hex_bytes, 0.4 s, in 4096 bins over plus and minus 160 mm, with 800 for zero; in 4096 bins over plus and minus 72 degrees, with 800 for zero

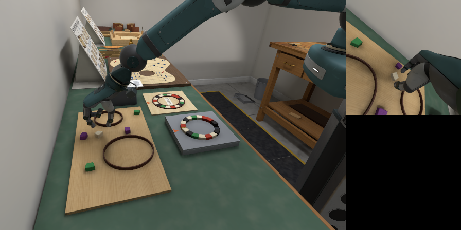R -208 373 549, 0 100 6, -99 1 -17, 18, tips 15 24 124, 15 70 125, 7 43 74. Base. Camera 429, 3 51 86, 100 -6 0

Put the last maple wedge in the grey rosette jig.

80780781B800800800D0C800800800800800800800800800800800800
